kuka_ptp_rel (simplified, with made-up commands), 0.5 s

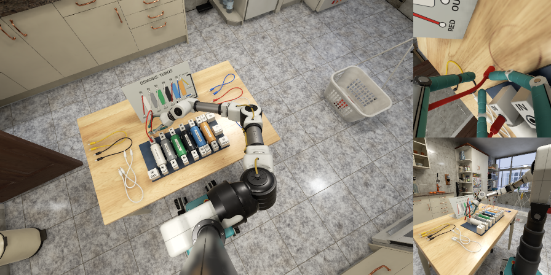R joints 60 34 -84 78 -79 35 10, 609 75 63, 22 70 -68, -92 -8 -38, 27, tips 0 -20 199, 17 10 199, -17 10 199. Torso joints 382. Base. Camera 47 -32 1121, 32 -16 -93, -44 -90 0

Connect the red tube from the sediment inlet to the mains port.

PTP_REL {A1 -0.01, A2 -0.13, A3 0.01, A4 -0.16, A5 0.02, A6 0.00, A7 -0.05}
GRIP(17.9)
SET_thumb({thumb_x 0.0, thumb_y 5.2, thumb_z -0.1})
SET_index({index_x -4.0, index_y -2.6, index_z 0.2})
SET_middle({middle_x 4.0, middle_y -1.9, middle_z 0.2})
